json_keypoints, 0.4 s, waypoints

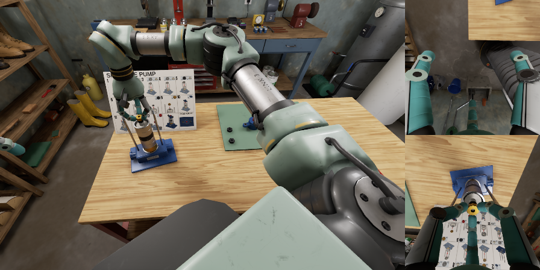R 588 -112 249, 0 0 -100, 81 59 0, 22, tips 0 -18 147, 17 9 147, -16 9 147. L 438 216 395, 0 0 -100, 0 -100 0, 142, tips 0 82 147, 71 -41 147, -71 -41 147. Base. Head -35 48. Camera 91 -44 640, 55 -38 -74, -57 -82 0
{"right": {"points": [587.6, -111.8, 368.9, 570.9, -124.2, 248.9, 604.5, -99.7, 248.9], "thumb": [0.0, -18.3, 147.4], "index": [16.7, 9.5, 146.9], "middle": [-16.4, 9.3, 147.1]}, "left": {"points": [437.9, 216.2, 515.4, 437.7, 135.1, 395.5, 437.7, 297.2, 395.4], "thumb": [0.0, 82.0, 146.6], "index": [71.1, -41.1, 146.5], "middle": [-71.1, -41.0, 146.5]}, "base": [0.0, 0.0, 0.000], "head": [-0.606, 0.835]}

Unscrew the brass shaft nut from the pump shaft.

{"right": {"points": [588.0, -111.2, 367.7, 583.0, -120.2, 247.7, 592.9, -102.8, 247.7], "thumb": [0.0, 0.1, 138.1], "index": [-3.8, -1.9, 134.7], "middle": [5.0, -2.9, 133.9]}, "left": {"points": [438.5, 216.4, 515.1, 438.2, 135.3, 395.2, 438.2, 297.4, 395.1]}}
